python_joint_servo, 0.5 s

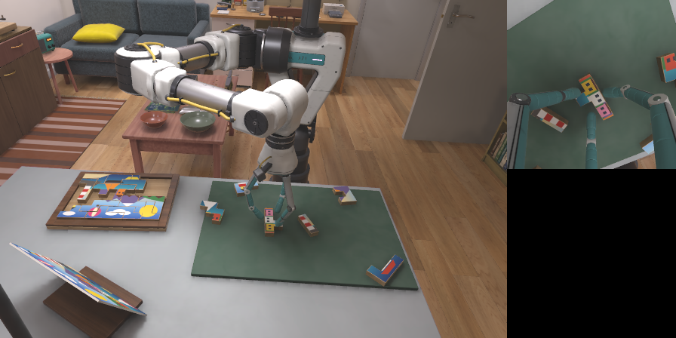R joints 101 29 -91 97 -85 91 28, 507 -20 46, 0 0 -100, -76 -65 0, 39, tips 0 -26 199, 22 13 199, -23 13 200. Torso joints 274. Base. Camera 1127 24 615, -81 -13 -58, -18 98 4
arm.servo_j([1.765, 0.506, -1.596, 1.692, -1.491, 1.581, 0.483])
arm.gripper.move(0.039)
arm.move_thumb(0.000, -0.026, 0.199)
arm.move_index(0.022, 0.013, 0.199)
arm.move_middle(-0.023, 0.013, 0.200)
torso.move(0.274)
base.move(0.000, 0.000, 0.000)

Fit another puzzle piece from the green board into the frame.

arm.servo_j([1.745, 0.505, -1.605, 1.697, -1.511, 1.560, 0.490])
arm.move_index(0.023, 0.013, 0.199)
arm.move_middle(-0.022, 0.012, 0.200)
